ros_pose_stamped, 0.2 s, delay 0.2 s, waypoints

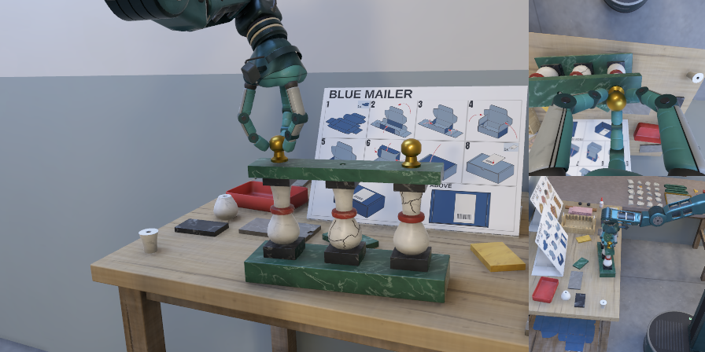R 624 20 233, 0 1 -100, 34 94 1, 29, tips 0 -24 152, 20 12 151, -19 11 152. Base. Camera -180 -496 428, 80 54 -25, 55 -83 -6
pose: {position: {x: 0.6239, y: 0.0200, z: 0.2331}, orientation: {x: 0.174, y: 0.985, z: 0.004, w: 0.000}}
gripper: {position: 0.0295}
thumb: {thumb_x: 0.0000, thumb_y: -0.0243, thumb_z: 0.1516}
index: {index_x: 0.0202, index_y: 0.0117, index_z: 0.1514}
middle: {middle_x: -0.0187, middle_y: 0.0108, middle_z: 0.1519}
base: {forward: 0.0000, left: 0.0000, turn_left: 0.000}

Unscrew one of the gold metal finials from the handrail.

pose: {position: {x: 0.6230, y: 0.0198, z: 0.2328}, orientation: {x: -0.020, y: 1.000, z: 0.005, w: 0.000}}
gripper: {position: 0.0107}
thumb: {thumb_x: 0.0000, thumb_y: -0.0165, thumb_z: 0.1489}
index: {index_x: 0.0089, index_y: 0.0055, index_z: 0.1463}
middle: {middle_x: -0.0085, middle_y: 0.0051, middle_z: 0.1471}
base: {forward: -0.0005, left: 0.0000, turn_left: 0.000}
